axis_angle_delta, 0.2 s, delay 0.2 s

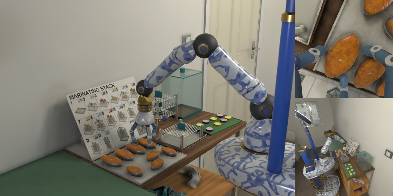R 513 202 34, 0 0 -100, 2 100 0, 78, tips 0 -47 146, 40 23 147, -40 23 146. Base. Camera -463 1278 704, 63 -71 -30, -75 -66 -1

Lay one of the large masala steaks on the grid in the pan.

position: -0.1 -0.1 -0.5; rotation: 0.13 -0.97 0.22 0.1; gripper: 7.5; thumb: 0.0 0.3 0.0; index: -0.2 -0.1 0.0; middle: 0.2 -0.1 0.0
base: 0.0 0.0 0.0
